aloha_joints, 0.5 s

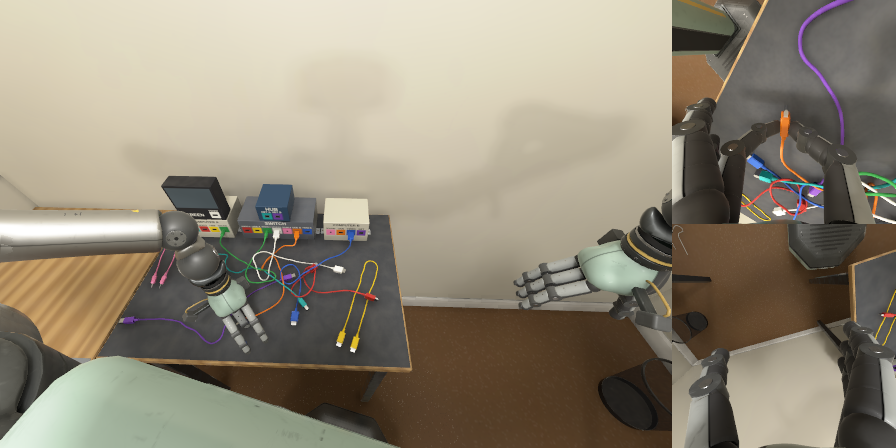R joints 144 57 -139 125 -74 21 59, 424 -331 275, 0 0 -100, 0 100 0, 126, tips 0 -75 145, 23 74 147, 0 74 147, -23 74 147. L joints 85 77 -117 125 -58 -7 1, 320 316 37, -8 -21 -97, 65 73 -21, 4, tips 0 13 144, 23 -81 144, 0 -9 146, -23 -85 142. Torso joints 797. Base. Camera 130 19 700, 64 17 -75, 25 -97 0
[1.486, 1.346, -2.047, 2.179, -1.018, -0.116, 0.017, 0.03, 0.000, 0.013, 0.144, 0.023, -0.081, 0.144, 0.000, -0.009, 0.146, -0.023, -0.085, 0.142, 2.512, 1.002, -2.428, 2.186, -1.299, 0.363, 1.026, 1.00, 0.000, -0.075, 0.145, 0.023, 0.074, 0.147, 0.000, 0.074, 0.147, -0.023, 0.074, 0.147, 0.797, 0.000, 0.000, 0.000]

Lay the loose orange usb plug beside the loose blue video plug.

[1.288, 1.559, -2.056, 2.142, -0.557, 0.158, 0.408, 0.00, 0.000, 0.000, 0.139, 0.023, -0.078, 0.145, 0.000, 0.011, 0.136, -0.023, -0.080, 0.144, 2.513, 1.003, -2.428, 2.186, -1.300, 0.363, 1.026, 1.00, 0.000, -0.075, 0.145, 0.023, 0.074, 0.147, 0.000, 0.074, 0.147, -0.023, 0.074, 0.147, 0.797, 0.000, 0.000, 0.000]
